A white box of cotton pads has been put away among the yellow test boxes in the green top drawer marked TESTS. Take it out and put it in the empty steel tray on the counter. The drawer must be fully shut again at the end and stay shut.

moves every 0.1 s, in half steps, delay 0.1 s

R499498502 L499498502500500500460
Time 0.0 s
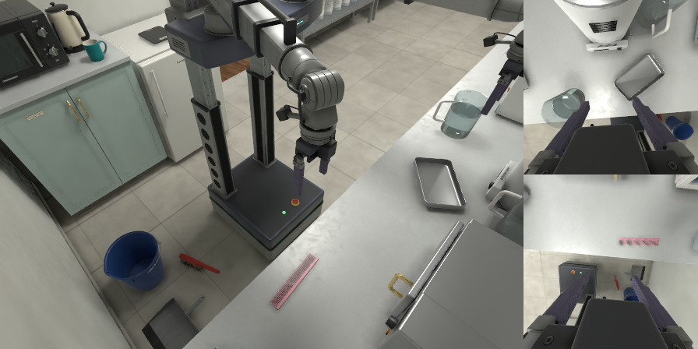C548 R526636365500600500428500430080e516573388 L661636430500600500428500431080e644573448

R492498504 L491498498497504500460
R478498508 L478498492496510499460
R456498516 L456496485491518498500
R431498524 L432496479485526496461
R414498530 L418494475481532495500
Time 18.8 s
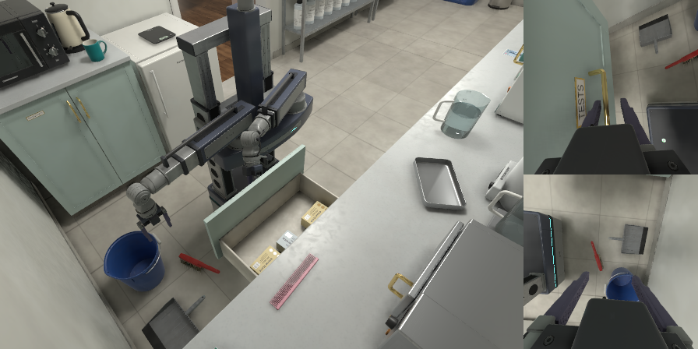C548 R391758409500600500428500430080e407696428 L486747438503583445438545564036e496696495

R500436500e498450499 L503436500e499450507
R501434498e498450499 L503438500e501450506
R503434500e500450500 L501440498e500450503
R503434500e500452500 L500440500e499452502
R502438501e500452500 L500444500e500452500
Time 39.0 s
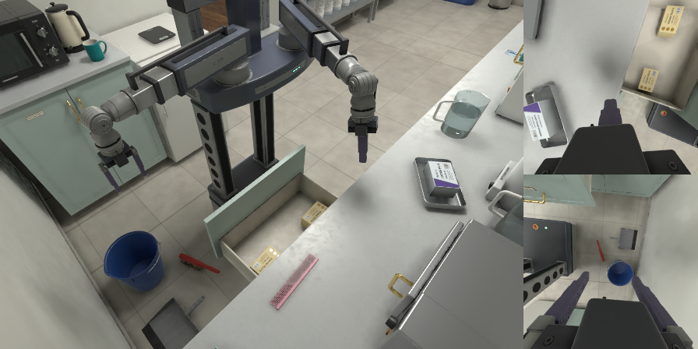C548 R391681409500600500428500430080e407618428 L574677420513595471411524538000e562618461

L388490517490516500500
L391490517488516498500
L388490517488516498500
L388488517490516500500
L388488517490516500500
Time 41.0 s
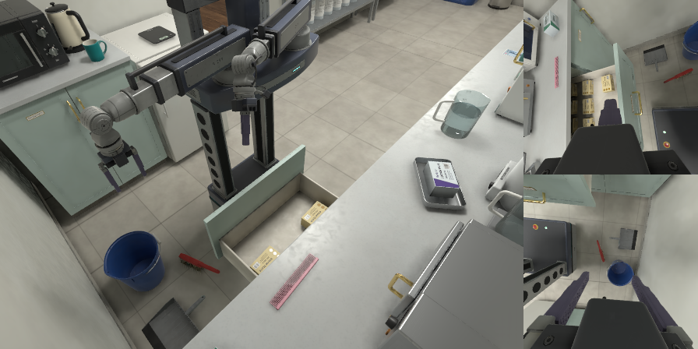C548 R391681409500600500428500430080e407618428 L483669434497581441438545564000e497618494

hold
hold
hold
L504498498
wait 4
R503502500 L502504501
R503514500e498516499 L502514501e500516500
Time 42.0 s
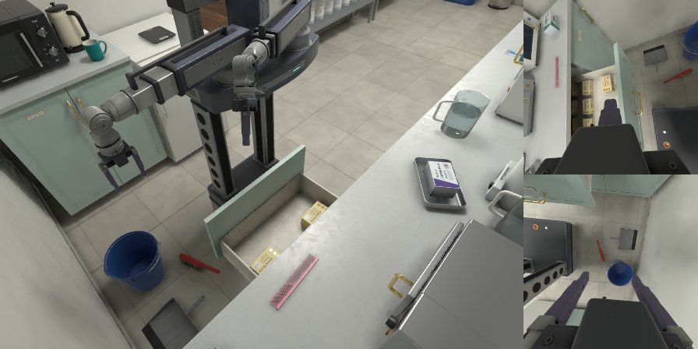C548 R390681409500600500428500430080e407618428 L483669434497581441437544564000e497618493

R503528500e498530499 L502528501e500530500
R502540501e497540500 L503540500e500540500
R502550501e497548500 L504552501e500548497
R502560501e497550500 L504560501e499550492
R503560500e498548499 L503558500e498548493
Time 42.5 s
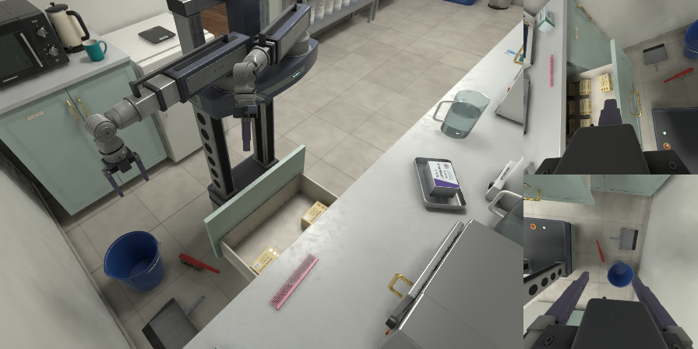C548 R390688409500600500428500430080e407625428 L483676434497581441438544564000e497625493

R503560500e498548499 L502558501e498548496
R503558500e498548499 L502554501e498548499
R502558501e498548499 L502552501e500548500
R502560501e498548499 L503556500e500548497
R502558501e498548499 L503554500e500548497
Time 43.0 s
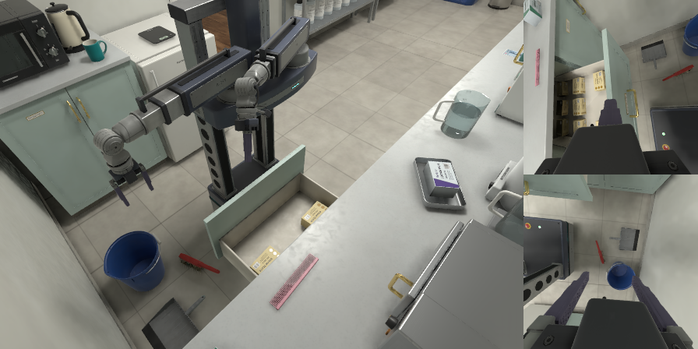C548 R390701409500600500428500430080e407638428 L483689434497582443438543565000e497638492

R503560500e498548499 L503556500e500548497
R503558500e498548499 L502552501e500548500
R503560500e498548499 L502556501e498548499
R502558501e498548499 L502554501e498548499
R502558501e498548499 L503554500e500548497
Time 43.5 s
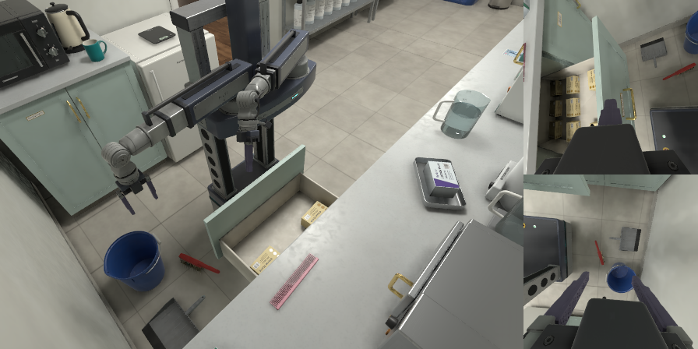C548 R391713409500600500428500430080e407651428 L483702434497582443438543565000e497651492

R502558501e498548499 L503554500e500548500
R503554500e498548499 L503550500e499548502
R503544500e498548499 L502540501e499548507
R503530500e498532499 L502526501e499532507
hold
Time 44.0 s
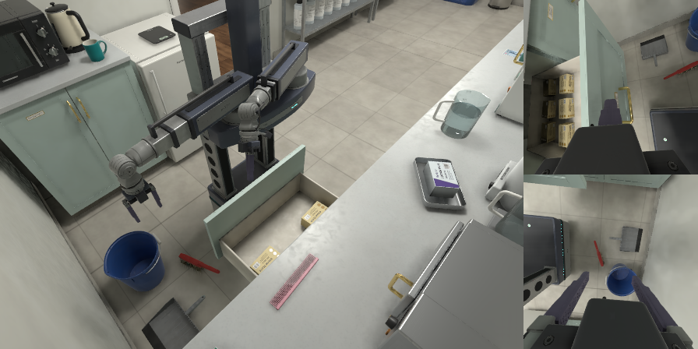C548 R391726409500600500428500430080e407663428 L483714434497581442438544564000e497663493

hold
hold
hold
L504498498
L511498493
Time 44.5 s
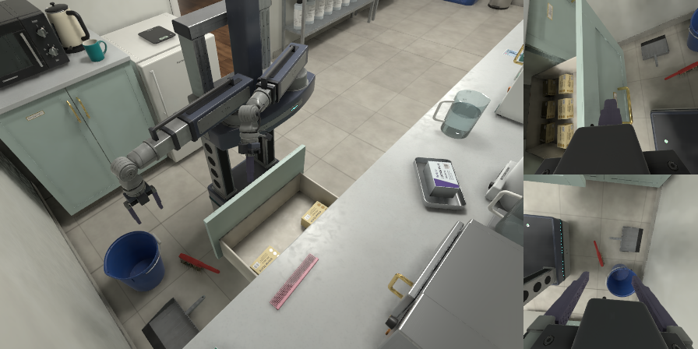C548 R391727409500600500428500430080e407664428 L483715434497581441437544564000e497664493

L517498485
L526498477
L532498470500498497500
L546498455500496490500
L561498441501494483500
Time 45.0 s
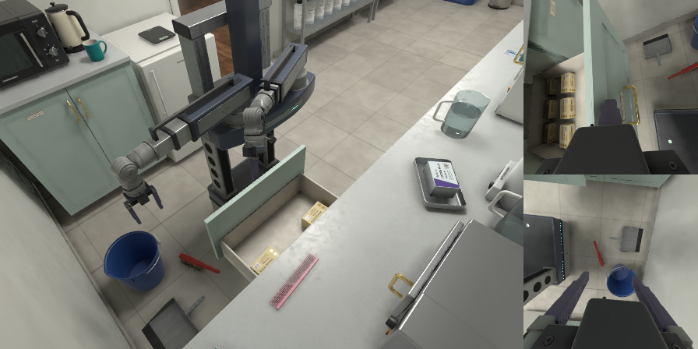C548 R391727409500600500428500430080e407664428 L488715429498581441437545564000e500664490

L575498427501492480500
L579498422502490478500
L581496419503488477500
L581496419505488478500
L581496422505488481500
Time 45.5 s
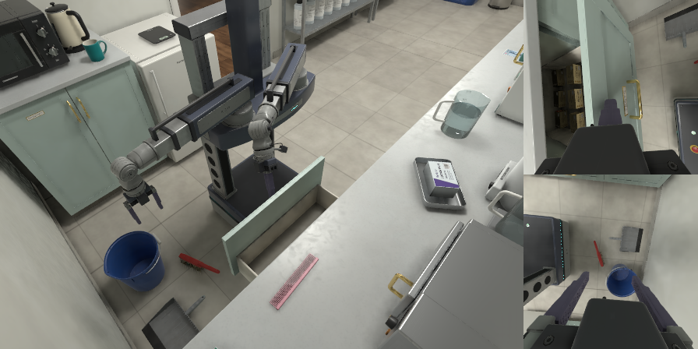C548 R391727409500600500428500430080e407664428 L505715411517581444441554560000e503664473

L581496422507488482500
L580496423509486482500
L580496423509486482500
L576496425510488485500
L571496431509488486500
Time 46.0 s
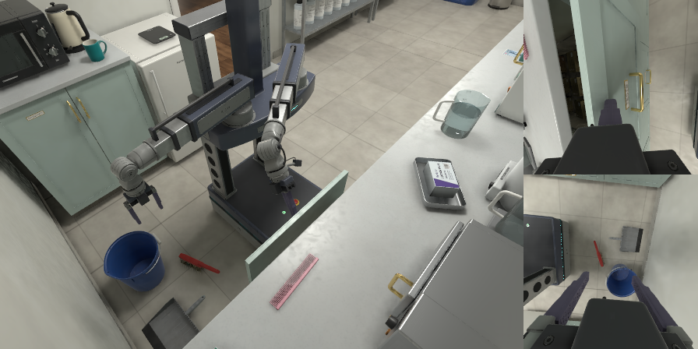C548 R391727409500600500428500430080e407664428 L524715392535581453443558558000e508664449

L558496444506492492500
L544496458504496495500
L531496471
L526496477
L519496482
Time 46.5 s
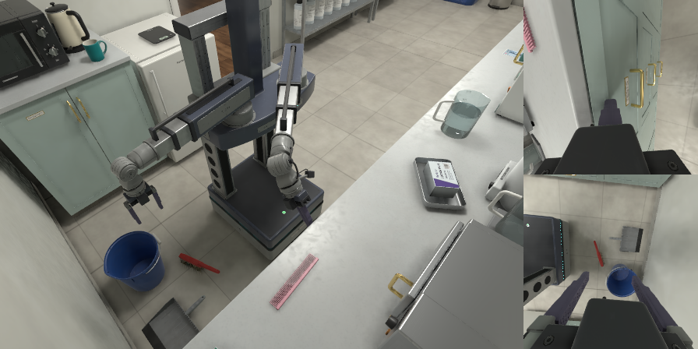C548 R391727409500600500428500430080e407664428 L536715381541581458444559558000e513664432

L514496489
L508496493
hold
hold
L492496509
L477496525497500500540
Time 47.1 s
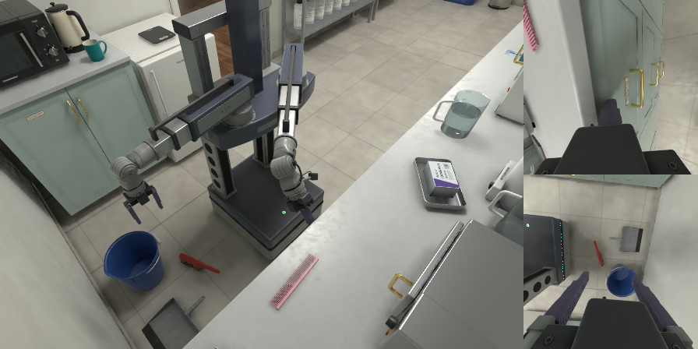C548 R391727409500600500428500430080e407664428 L537715379541581458444558558000e515664430

L453496549499500502540
L436498566500500500540
L431498573500500500540
L435498568500500500540
L452498553500500500540
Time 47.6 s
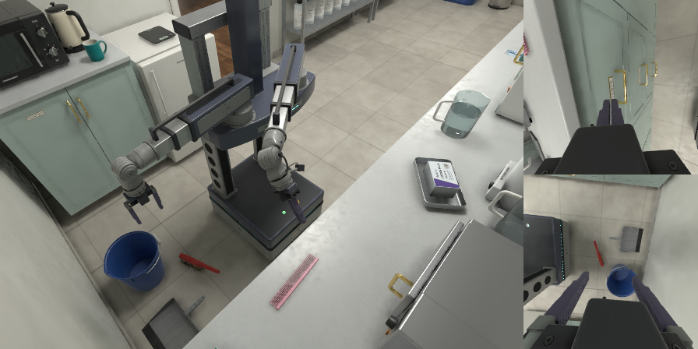C548 R391727409500600500428500430080e407664428 L526715390541581458444559558006e506664441

L468500533502500501540
L486500514502500501540
L496500505500500500540
L502498501500500500537
hold
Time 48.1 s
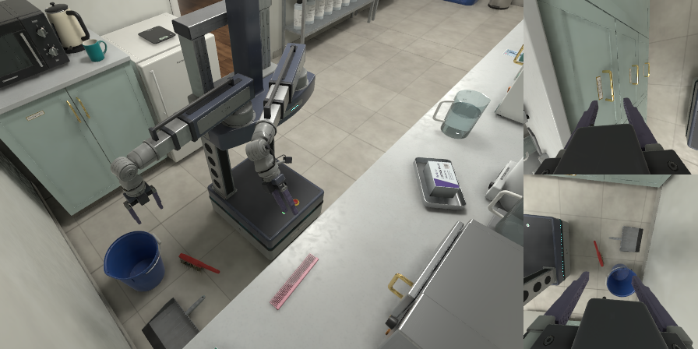C548 R391727409500600500428500430080e407664428 L519715398541581458444559558051e500664449

hold
hold
hold
hold
hold
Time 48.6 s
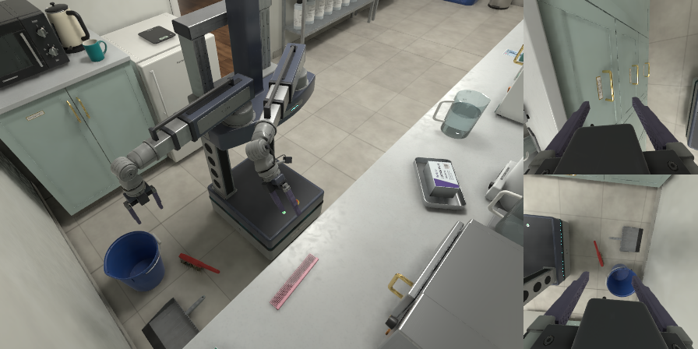C548 R391727409500600500428500430080e407664428 L519715398541581458444559558079e500664449

hold
hold
hold
hold
hold
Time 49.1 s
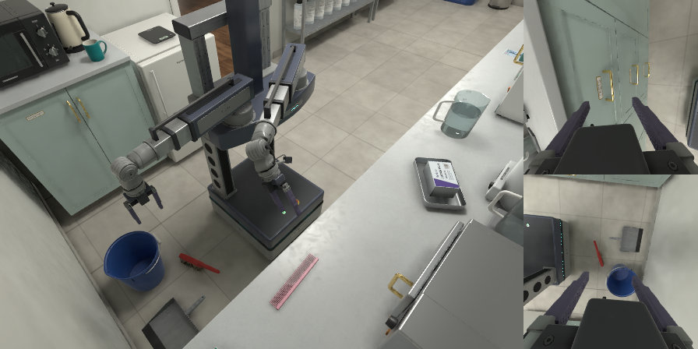C548 R391727409500600500428500430080e407664428 L519715398541581458444559558079e500664449

done
